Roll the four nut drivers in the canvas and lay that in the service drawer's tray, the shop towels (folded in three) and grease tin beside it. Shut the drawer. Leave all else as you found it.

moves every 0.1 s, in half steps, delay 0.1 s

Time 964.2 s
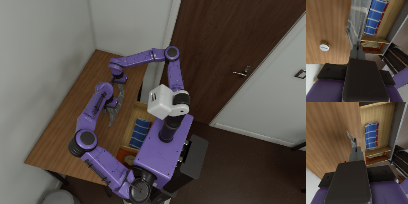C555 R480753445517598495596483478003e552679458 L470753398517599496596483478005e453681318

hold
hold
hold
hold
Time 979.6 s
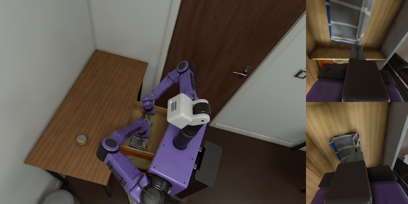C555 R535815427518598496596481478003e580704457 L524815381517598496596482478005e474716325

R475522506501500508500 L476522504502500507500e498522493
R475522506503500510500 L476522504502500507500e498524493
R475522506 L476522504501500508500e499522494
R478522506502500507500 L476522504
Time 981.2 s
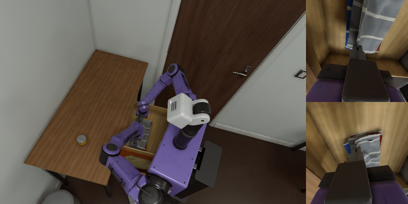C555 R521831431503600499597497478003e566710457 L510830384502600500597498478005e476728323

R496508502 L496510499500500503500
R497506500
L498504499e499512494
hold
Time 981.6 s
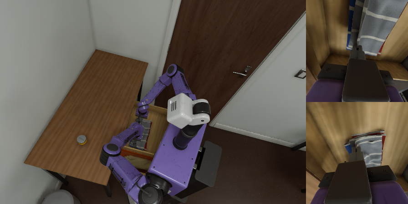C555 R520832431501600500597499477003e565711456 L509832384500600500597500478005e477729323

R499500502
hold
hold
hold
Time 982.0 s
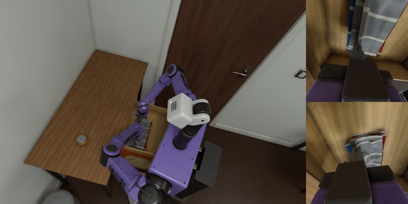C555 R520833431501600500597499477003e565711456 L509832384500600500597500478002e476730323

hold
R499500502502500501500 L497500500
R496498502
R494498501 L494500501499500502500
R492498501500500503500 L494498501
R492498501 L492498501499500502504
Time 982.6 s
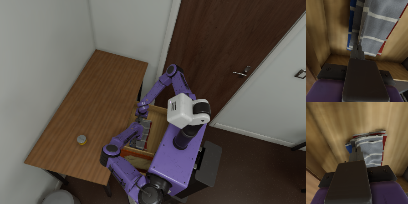C555 R520832431500600500597500477003e565711456 L509832384500600500597500478002e476730323

R493498502 L492498501
R493498502500500500510 L492498501500500500508
R493498502500500500507
R494496501500500500506 L496496502500500500508
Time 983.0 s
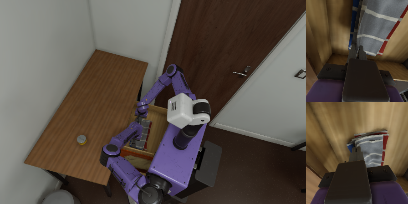C555 R518832431499600500597501477013e564711456 L507832384499600500597501478010e476730323

R496496499 L496496502
R496496499500500500504 L496496502500500500505
R494496501 L496496502
R496496502500500500503 L494496501
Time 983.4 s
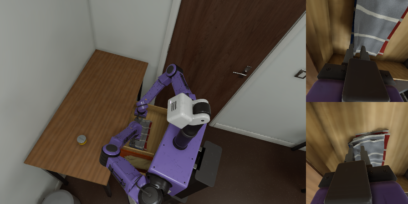C555 R517832431499600500597501477023e564711456 L507832385499600500597501478023e476729323

R494494501 L494494501
R494494501 L494494501500500500504
R494492501 L494492501
R494492501500500500503 L494492501
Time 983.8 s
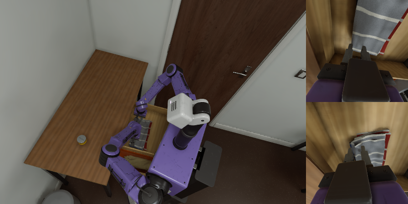C555 R516831432500600500597501477026e564711456 L505831385499600500597501478027e476729322

R492492501 L493492502
R490494503 L492494501
R488494503 L489494501
R488494503 L488494503500500500503
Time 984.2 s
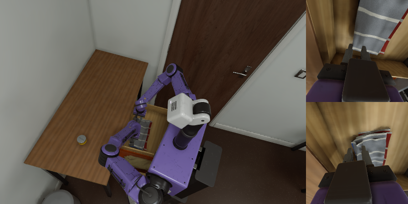C555 R515829432499600500597501477029e563710456 L504829385499600500598500478027e475728322

R489490501 L488490503
R492486501500498500507 L490486503500500500505
R494476501 L493476499500500497500e487490490
R496464502500500497508 L496464499498500496507e484484488
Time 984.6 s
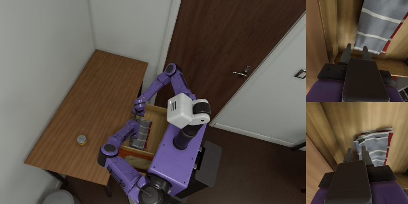C555 R513828433500600500597501478034e563709456 L502828386499600500597500478036e474727322

R497450500499500494500 L494450501498500496500e483478489
R497438500499500494504 L499438502498500496503e483468492
R498432499499500494500 L499434502499500494500
R500432500499500494500 L500432500499500494500
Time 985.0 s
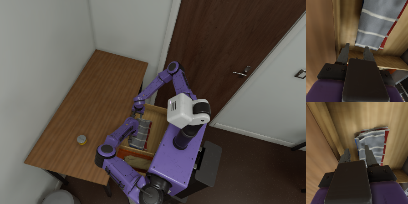C555 R512819433502600500598498478046e566705456 L501820386502600499597498478046e471723320

R501434498498500493500 L500434500499500494500
R501438498498500493500 L501436498497500495500e487466490
R501438498e528482499 L503436500497500495500e489470489
R501438498499500494500e530484501 L503438500499500494500
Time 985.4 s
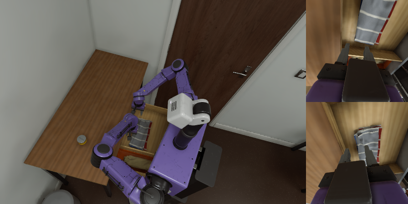C555 R512807433505600499597495478046e571700457 L501807386505600499597495478046e468715318

R503440500499500494500 L503440500499500494500
R503442500499500494500 L503444500
R503452500 L501452498498500496500
R501462498500500497500 L501462498
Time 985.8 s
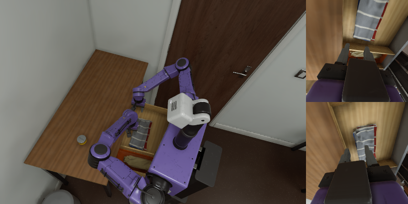C555 R513796433508600498597492478046e576697457 L502796386508600498597491478046e466710316

R501474498500500497500 L500474500
R500484500 L502484501
R500492500
hold
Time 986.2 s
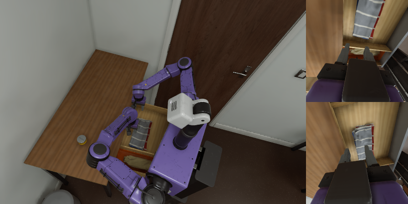C555 R513791432509600498597491478046e578695456 L502791386509600498597490478046e466706315

R500498500 L501498498
hold
hold
L496500499
L488500499500500500503e495510493
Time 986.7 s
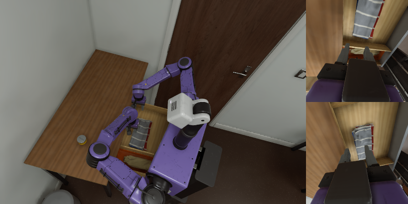C555 R513790433509600498597490478046e578695456 L502790386510600498597490478046e466706315

L477498497
L467496497500500500504
L452494493500500503500
L441494492500500503505
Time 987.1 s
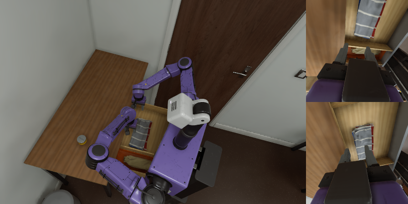C555 R513790433509600498597490478046e578695456 L499790386510600497597490478053e464707313

L426494490502500504500
L415494489502500504506e480504467
L406494487501500506500e482504468
L404494486501500506505e482508465
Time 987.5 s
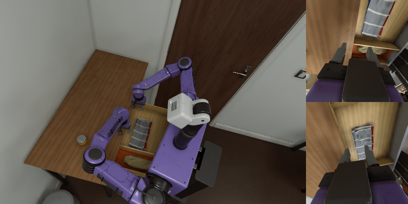C555 R513790433509600498597490478046e578695456 L486789384507600498597492478064e461706309

L401496486
L401498486502500504506
L397500485
L394500483501500506507e490510477
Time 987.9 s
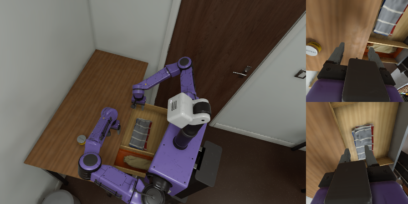C555 R513790432509600498597490478046e578695456 L468788382505600499597495478075e458707303

L387502482e493514479
L382502482501500506506e494518488
L381502480e497516488
L386504480502500504500e498516499
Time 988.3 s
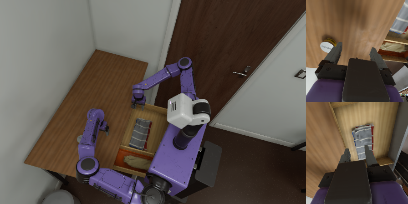C555 R513790433509600498597490478046e578695456 L448788379503600499597497478088e457709299

L400506482e502518504
L414506486500500503500e506516512
L433510491e508520516
L447516494500500503503
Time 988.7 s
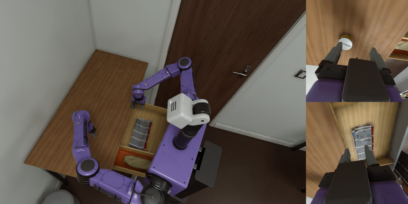C555 R513790432509600498597490478046e578695456 L429789375502600500597498477088e457712300

L461522495
L471524498
L481522498
L488518499
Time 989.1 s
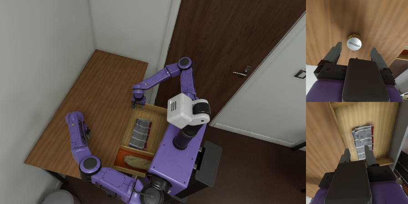C555 R513790433509600498597490478046e578696456 L421793374501600500597499477091e459716303

L496514499
L497508500
hold
hold
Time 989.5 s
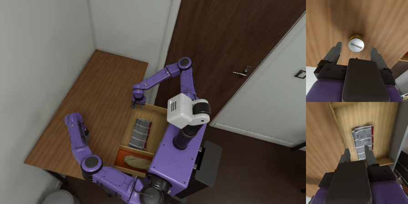C555 R513790433509600498597490478046e578696456 L419795374501600500597499477091e460718304

hold
L498504499
L500508497500500500497
L499516494
L501522493
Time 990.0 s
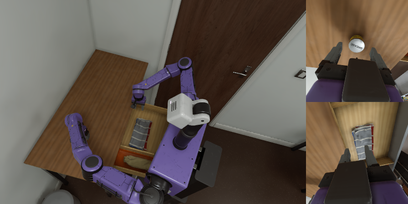C555 R513790433509600498597490478046e578696456 L419796374500600500597500477088e460718304

L499530492
L498534493500500500497
L499534494
L500534497
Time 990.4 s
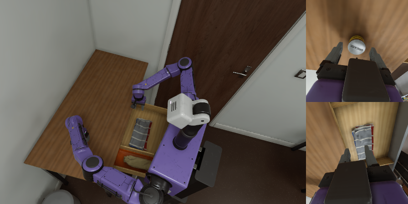C555 R513790432509600498597490478046e578696456 L419802373501600500597499477085e460721305

L501534498
L502532501502500501496
L500526500
L500522500
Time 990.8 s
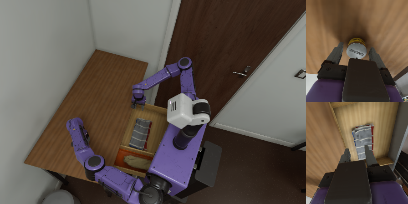C555 R513790433509600498597490478046e578696456 L419808372500600500597500477081e462724306

L498516499
L500510500
hold
L500502500
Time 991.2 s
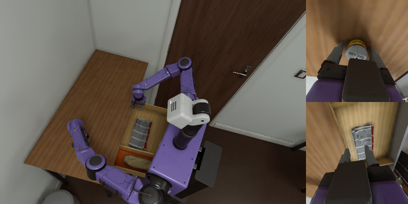C555 R513790433509600498597490478046e578696456 L419811372500600500597500477081e463726307

hold
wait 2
L500500500500500500494
hold
L500500500500500500494
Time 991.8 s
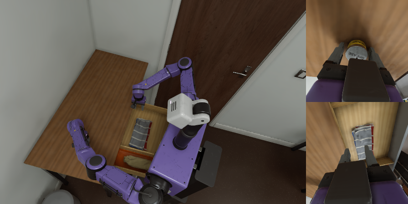C555 R513790433509600498597490478046e578696456 L419811372500600500597500477075e463726307

hold
L501500498500500500494
hold
L500498500500500500494
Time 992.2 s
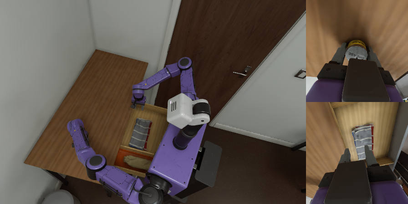C555 R513790433509600498597490478046e578696456 L419811372500600500597500477064e463726307

hold
L500500500500500500494
hold
L500500500500500500494
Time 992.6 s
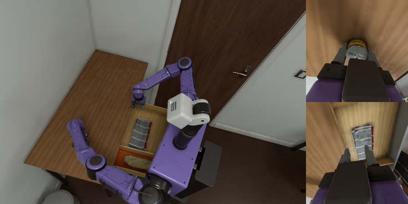C555 R513790433509600498597490478046e578696456 L419811372500600500597500477057e463726307

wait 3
L500498500
L500496500
L500490500
L501486498
L501480498499500502500
L503476500e492492491
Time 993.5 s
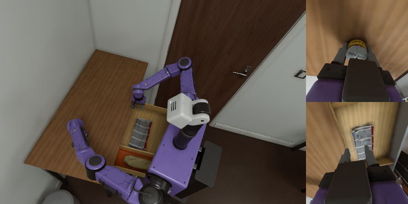C555 R513790433509600498597490478046e578696456 L419810372500600500597500477057e462725307

L504470501
L507470501
L512470501
L516472502
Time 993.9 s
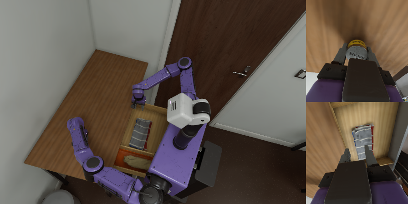C555 R513790433509600498597490478046e578695456 L420805373499600500597501477057e461723304

L532472507
L556474513
L582476521
L601478526e493476492
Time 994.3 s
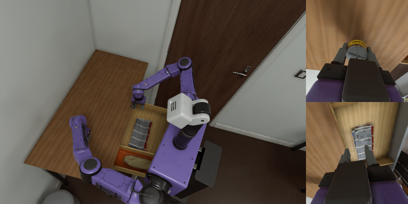C555 R513790433509600498597490478046e578695456 L425800374499600500597501477057e459718301

L607484528e498478499
L606488527e501486508
L600494522
L594498520
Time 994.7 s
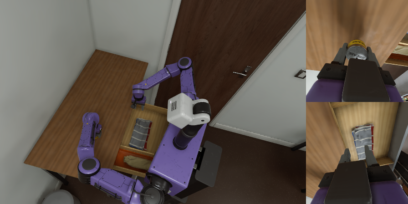C555 R513790433509600498597490478046e578695456 L443797379499600500597501477057e458714301

L589500519
L588502518
L584502515e510500523
L582504516
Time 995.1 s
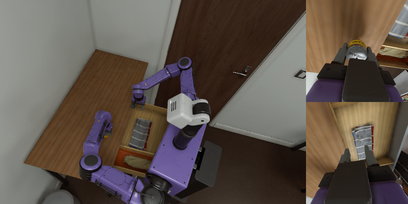C555 R513790433509600498597490478046e578695456 L460797382499600500597501477057e459711304

L580508514
L576508514
L567508512
L558510510
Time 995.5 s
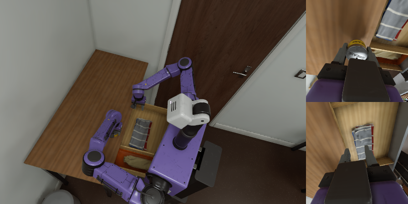C555 R513790433509600498597490478046e578696456 L475798385499600500597501477057e461711309

L548510507e510508516
L536508503
L524506501
L514504501
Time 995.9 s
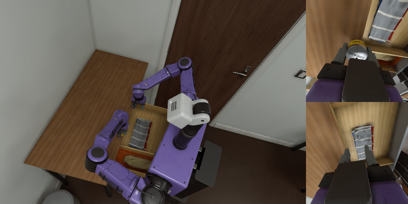C555 R513790433509600498597490478046e578695456 L484800386499600500597500477057e464712312

hold
hold
hold
B499500500
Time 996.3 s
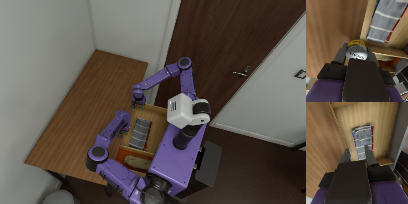C555 R513790433509600498597490478046e578695456 L486801387499600500597500477057e464712313

L500498500 B490500500
B475500500
B461500500
B453500500
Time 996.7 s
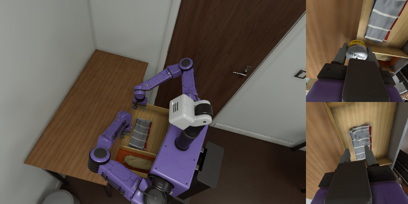C555 R518791430510599498597490478046e582695454 L491801385500600499597500477057e468712311

B453500500
B462500500
B479500500
hold
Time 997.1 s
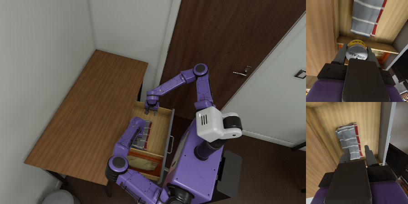C555 R537789422509600498597491478046e599695446 L509800376499600500597501477057e485712303

hold
hold
hold
hold
